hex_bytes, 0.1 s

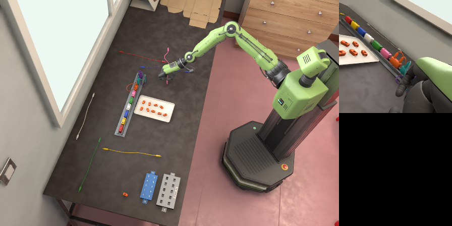R 93 1631 1275, -27 96 -12, -93 -29 -21, 10, tips 17 29 107, 18 65 108, 6 43 74, -10 40 66. Base. Camera 1669, 6 84 53, 100 -7 0

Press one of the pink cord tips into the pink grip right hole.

7E97E580986C8B1883E4E800800800800800800800800800800800800800800800
